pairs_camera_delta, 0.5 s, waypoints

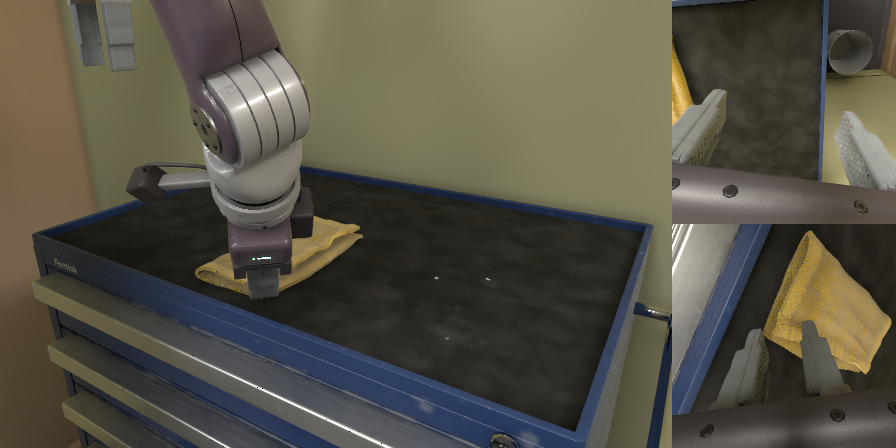R -75 46 542, -8 55 83, -15 -83 54, 30. L -284 -205 664, 1 93 36, -66 -27 70, 94. Camera 274, -1 -93 -36

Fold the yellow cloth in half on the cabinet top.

R: position x=+6 y=-41 z=-62 rotation rx=-0.1 ry=-0.1 rz=-0.1 | L: position x=+0 y=+0 z=+0 rotation rx=+0.0 ry=+0.0 rz=-0.1
